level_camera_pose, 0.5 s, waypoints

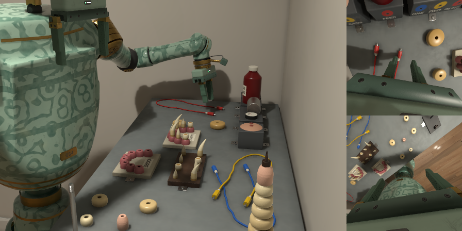R -190 166 841, 0 100 0, -58 0 -82, 110. L 135 467 1490, 17 98 -12, -53 -1 -85, 36. Base. Camera 542, 0 34 94, 100 0 0
R452541460500600500442500418110 L534617622517598488447499415036 B500500500

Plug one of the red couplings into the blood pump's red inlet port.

L534619626518598488447500415036
